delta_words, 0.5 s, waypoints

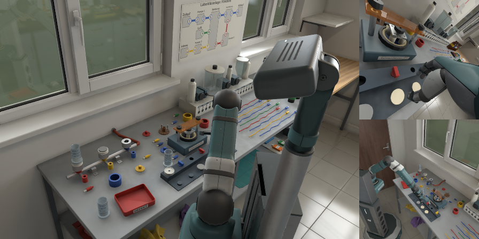R 231 939 1254, 0 100 -1, 17 1 99, 52, tips 15 13 125, 21 80 125, 4 81 126. Base. Camera 1025, 3 53 85, 100 -5 0

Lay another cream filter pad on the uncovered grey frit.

R right 40 down 34 away 20 cw 3 open 1t500500500i500500500m500500500
